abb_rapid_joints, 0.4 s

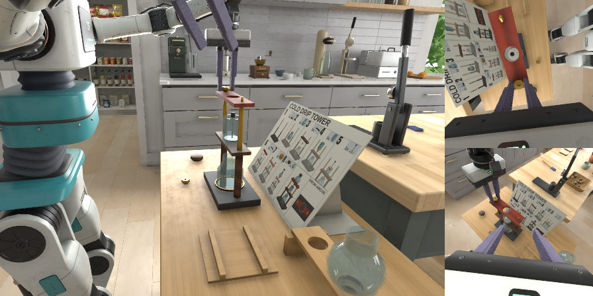R joints 110 68 -70 128 -80 83 34, 421 -194 452, 53 32 -79, 52 -86 0, 80. L joints 99 8 -82 67 -86 102 -38, 519 23 327, 0 1 -100, -99 14 0, 27. Torso joints 395. Base. Camera 245 -810 448, 29 89 -35, 95 -30 3
T_ROB_R: MoveAbsJ [110.4,67.7,-69.6,128.1,-79.7,83.5,34.4], vmax, fine, tool0;
T_ROB_R: g_MoveTo 80.2;
T_ROB_L: MoveAbsJ [99.0,8.2,-81.8,67.1,-85.6,102.4,-38.2], vmax, fine, tool0;
T_ROB_L: g_MoveTo 26.7;
Set_torso [394.8];
Set_base [0.0,0.0,0.0];

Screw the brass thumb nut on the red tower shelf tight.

T_ROB_L: MoveAbsJ [98.4,8.3,-80.8,67.3,-86.5,102.8,-87.9], vmax, fine, tool0;
T_ROB_L: g_MoveTo 16.9;
Set_base [-0.1,0.0,0.0];
